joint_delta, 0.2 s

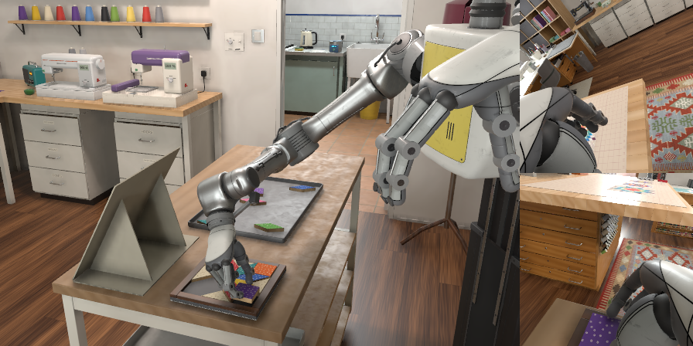R joints 41 27 -54 92 78 -56 1, 546 38 42, -42 24 -87, 49 87 0, 26, tips 15 21 122, 17 78 124, 7 48 70, -11 45 62. L joints -14 81 56 128 91 -96 28, 404 541 481, 0 0 -100, -100 0 0, 104, tips 9 10 133, 25 -112 135, 7 -113 135, -11 -113 131. Torso joints 823. Base. Camera 645 952 651, -13 -93 -35, -99 14 0

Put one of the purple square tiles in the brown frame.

R496495505487517502493485t500505499i500496498m500500500r500500500 B500500500
